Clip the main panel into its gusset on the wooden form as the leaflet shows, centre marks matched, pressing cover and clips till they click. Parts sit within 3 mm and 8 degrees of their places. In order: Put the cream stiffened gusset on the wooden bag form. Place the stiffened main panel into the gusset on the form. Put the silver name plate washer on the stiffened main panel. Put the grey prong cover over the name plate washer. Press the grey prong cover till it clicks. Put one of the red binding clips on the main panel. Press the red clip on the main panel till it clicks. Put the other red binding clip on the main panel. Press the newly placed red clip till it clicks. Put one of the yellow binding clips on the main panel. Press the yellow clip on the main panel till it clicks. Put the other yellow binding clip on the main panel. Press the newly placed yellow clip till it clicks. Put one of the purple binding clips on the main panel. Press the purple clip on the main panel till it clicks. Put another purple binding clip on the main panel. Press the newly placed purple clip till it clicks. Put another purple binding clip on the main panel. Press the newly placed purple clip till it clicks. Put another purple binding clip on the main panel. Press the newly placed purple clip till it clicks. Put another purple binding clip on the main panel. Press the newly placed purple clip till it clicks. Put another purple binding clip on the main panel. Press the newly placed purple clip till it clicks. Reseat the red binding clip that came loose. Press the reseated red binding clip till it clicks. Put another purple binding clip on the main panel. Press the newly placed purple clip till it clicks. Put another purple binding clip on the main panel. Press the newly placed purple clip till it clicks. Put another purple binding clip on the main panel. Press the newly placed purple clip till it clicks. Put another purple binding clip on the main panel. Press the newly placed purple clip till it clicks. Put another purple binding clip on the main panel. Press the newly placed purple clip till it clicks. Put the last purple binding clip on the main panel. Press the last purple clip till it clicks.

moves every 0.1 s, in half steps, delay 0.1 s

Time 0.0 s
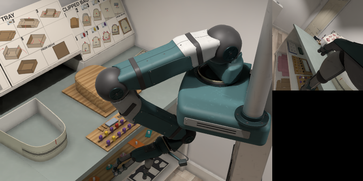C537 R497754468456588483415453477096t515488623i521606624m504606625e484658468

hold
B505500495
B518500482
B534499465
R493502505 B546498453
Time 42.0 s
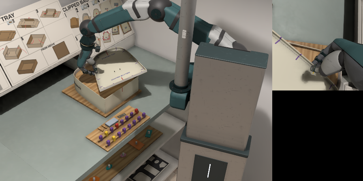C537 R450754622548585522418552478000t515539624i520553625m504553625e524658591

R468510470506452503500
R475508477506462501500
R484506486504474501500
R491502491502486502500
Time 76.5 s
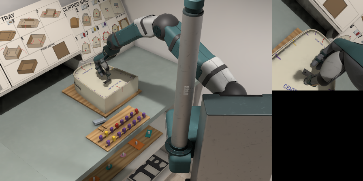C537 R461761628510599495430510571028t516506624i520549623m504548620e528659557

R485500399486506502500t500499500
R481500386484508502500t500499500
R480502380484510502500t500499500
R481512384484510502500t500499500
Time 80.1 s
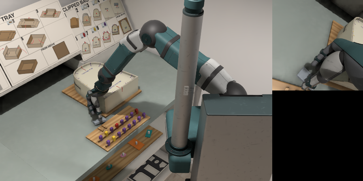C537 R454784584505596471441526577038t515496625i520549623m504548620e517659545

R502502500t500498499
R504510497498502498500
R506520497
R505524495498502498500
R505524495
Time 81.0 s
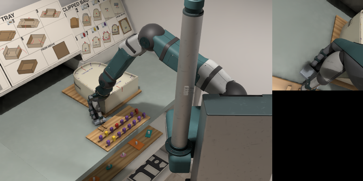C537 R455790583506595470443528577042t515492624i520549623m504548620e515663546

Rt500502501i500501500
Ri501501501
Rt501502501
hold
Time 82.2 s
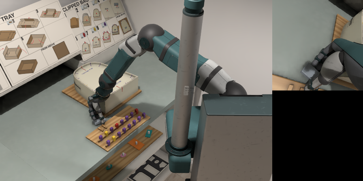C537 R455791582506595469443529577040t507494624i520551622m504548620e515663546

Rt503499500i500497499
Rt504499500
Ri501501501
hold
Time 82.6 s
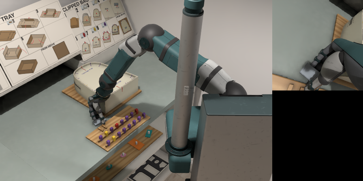C537 R455791582506595469443529577039t508493624i520547622m504548620e515663546

Rt503499500i500503501
Rt505501501m501498498
Rt507507502m501497497
Rt508509502i499503500
Rt508509502i499504501m500498498
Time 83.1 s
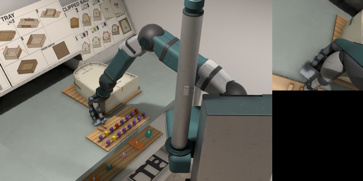C537 R455791582506595469443529577038t511494624i521549623m505546618e515663546

Rt508508501i500501500
R500504502t507505501i501499500
Rt506503500
Rt504500500
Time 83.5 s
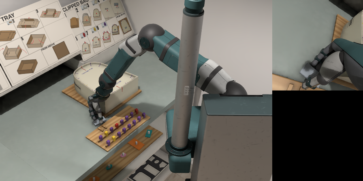C537 R455790582507595469443529577035t516498625i520551623m505545617e515663546

Rt502497500i500499500
Rt501499500
Rt498500500
Rt495500500
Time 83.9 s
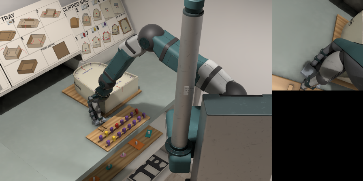C537 R455791582507595469443529577037t518495624i521550623m505545616e515664546

Rt493501500
Rt493501500m500503503
Rm500504503
Rt496500499m500504503
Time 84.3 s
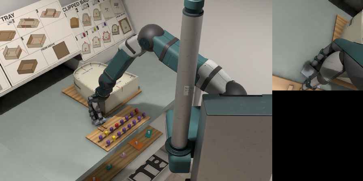C537 R455791582506595469443529577038t514495625i521549623m505546618e515663546

Rt499499499m500503502
Rt502500499
Rt502503500m500501502
hold
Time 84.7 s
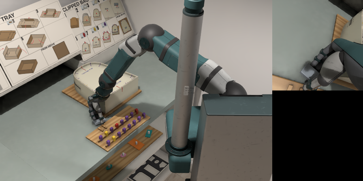C537 R455791582506595469443529577039t512495624i521549623m505550621e515664546

Rt502504500i500501500
Rt502505501m499500501
Rt502505501m499501500
Rm499501500
Ri500499500
Rt502505501
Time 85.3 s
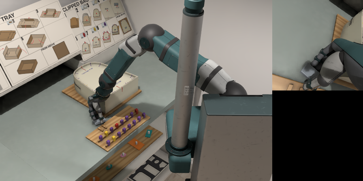C537 R455791582507595469443529577038t513497624i521550623m504550622e515663546

Rm501500500
R502502502502498502500
R506502503504496503500
R508502503506496503500t502505501
R508504503504496503500t502505501
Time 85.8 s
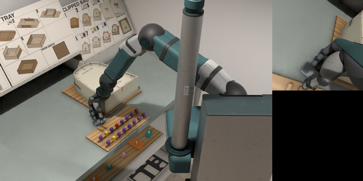C537 R456790582506595471441527576038t515497624i521549623m505550622e515663546

R508506501504496501500t502505501
R508508499502498502500
Rt499505501
Rt498506501
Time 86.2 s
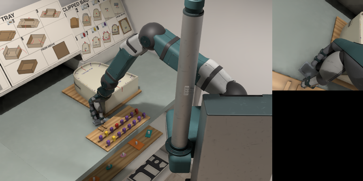C537 R456790582506596472440526576036t518499625i521549623m505550622e516662546

hold
Rt498504501
Rt498503501
R504508501t498501500
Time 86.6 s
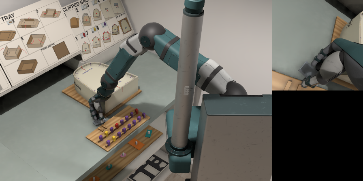C537 R456790582506596472440526576035t518499625i521549623m505550622e516662546

R504504501
R506500501504496501500t498501500
R506500503506490499500t498501500
R506500503506486497500t498501500
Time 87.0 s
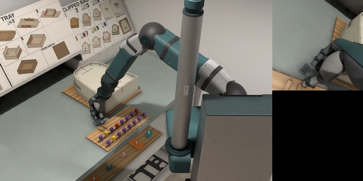C537 R457790582507596473439525575035t517499625i521549623m505550622e516662546

R504500503506486497500
R504500503504490499500
Rt499500500
R500500500500498500500
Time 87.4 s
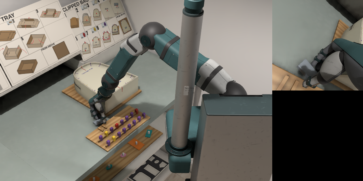C537 R458790583511597477433524570034t515500625i521549623m505550622e516661546

R500500500
hold
Ri500503501
hold
R500500500500500500500i500502501
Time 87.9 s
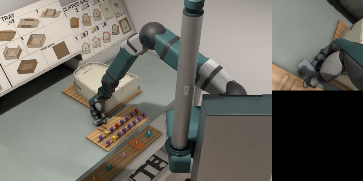C537 R458790583511597477433524570035t515500625i521550623m505550622e516661546

hold
Ri500501501
hold
Ri500501501
Ri500502501
Ri500503501
Ri501505501
Ri501506502
hold
Ri501503501
Ri501503501m499503502
hold
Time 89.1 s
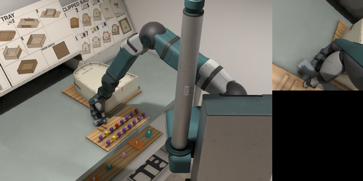C537 R458790583511597477433524570037t515500625i522554625m505550622e516661546

Ri500502501
Ri499502501m500502502
hold
Ri499502501
Ri499503501
Ri500503500
Ri501503500
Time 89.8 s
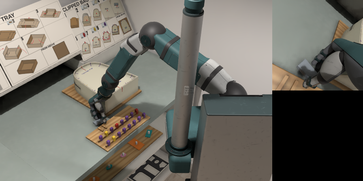C537 R458790583511597477433524570039t515500625i520554626m504554625e516661546

hold
Ri501503501m500501501
Ri501501501
Ri501499500m500502501
R502502498500502502500i501498500m500503501
R503500496499506504500i500498500
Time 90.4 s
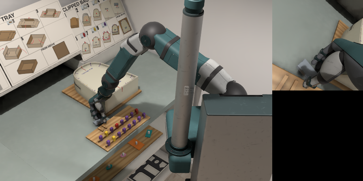C537 R458790583511597477433524570039t515500625i522554625m504554625e516661546

R503500494499510506500i499499500m500503502
R503500494499510506500i499500500
R503502494i499501500
R503504494500502502500m499500500
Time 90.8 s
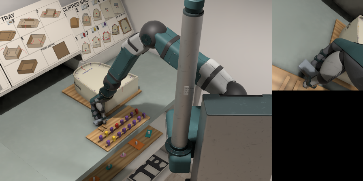C537 R458789582505597476436521574039t515500625i521553625m504556626e516660546

Ri500501500m499499500
Rm500499499
R502504498m500499499
Rm501500499
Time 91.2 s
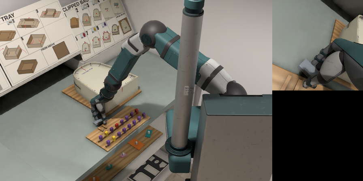C537 R458790581505597477436521574039t515500625i521554625m504554625e516660545

Rm501501500
Rt502504500i500501500m501501501
Rt505514501m500501501
Rt504512501i501502501
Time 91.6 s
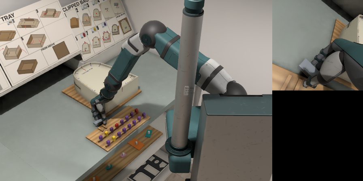C537 R459790581505597477436521574036t516503625i521554625m505554624e516660545

Rt503512501i500501501m499502502
Rt501512500i500500501
Rt500512500m499502502
Rt499512499i500499499
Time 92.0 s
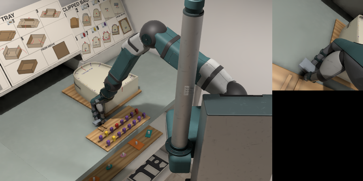C537 R459790581505597477436521574027t519513626i521555626m504554625e516660545

Rt499513499i500499499m499502501
R500504500t499512499m500502500
hold
hold
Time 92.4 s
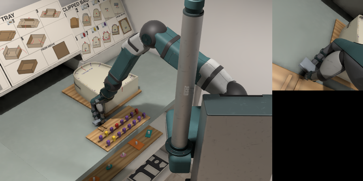C537 R459789581505597477436521574026t518515626i521557626m503555626e517659545

R500498500t499510499
R498490500
R496478499
R496470497
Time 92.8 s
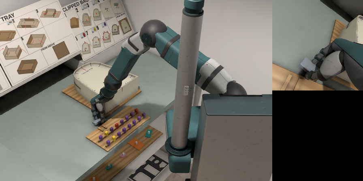C537 R459788581505597476436521574026t517517626i521558627m504558626e517659545

R495468495t501508499
R497472494498500500500t502508499m500499499
R497482496
Ri500496499
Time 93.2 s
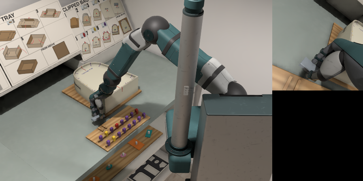C537 R458783580505597476436521574026t518518626i522559627m503558626e518654543

R498498500500500500500i500497499m500499500
Rt500503500i500501500m500502501
Ri500501500
Rm500501500
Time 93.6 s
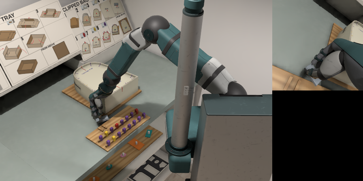C537 R458782580505597476436522574017t519525625i521555626m503558626e518654543

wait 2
Ri500501501
Rt499493501i500512503m500506501
Rt497480501i500529503m500520503
Rt496469499i500540499m500534502
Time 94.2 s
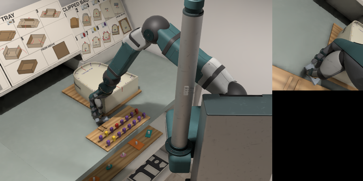C537 R458782580505597476436521574026t519522626i522564628m503563627e518654543

Rt497470496i500536495m501536498
Rt498480496m501523497
Rm501515496
Rt500496499m500507498
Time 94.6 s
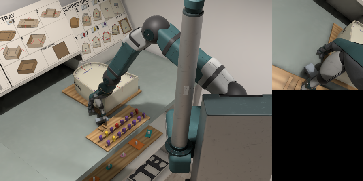C537 R458782580505597476436522574096t515490623i522604625m504601627e518654543

hold
R502500500500498500500t500510501i499491501m500495500
R506498499501494496500t500510501
R512494498503484492500t500508501i500493501m500494500
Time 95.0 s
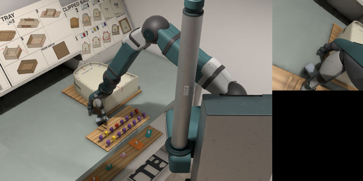C537 R458782580505597476436522573093t515493624i521600625m504603625e518654543

R522490499504470483500m500495500
R530486498505458475500m500496500
R536482499504444469500
R542478500502436467500
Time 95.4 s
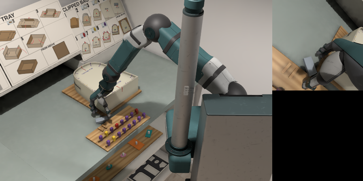C537 R463780580523596483423529557084t515498624i521596626m504597625e519652543

R543476504500432468500
R541478507498430468500
R539484509494430471500
R538488511492432473500
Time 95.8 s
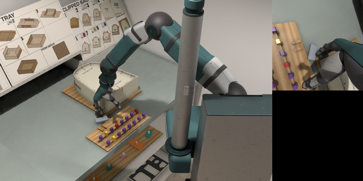C537 R473775581549587501414548516083t515498625i521596626m504596625e521650543

R532494514491436477500
R524500513490448483500
R515510510493470491500
R509516505497488496500
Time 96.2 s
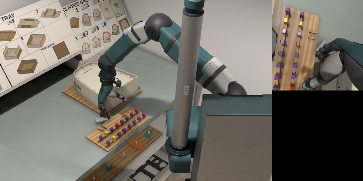C537 R479774585557580518423560478083t515498625i521596626m504596625e521653545

R504512501
R502504500
hold
hold
R504512499
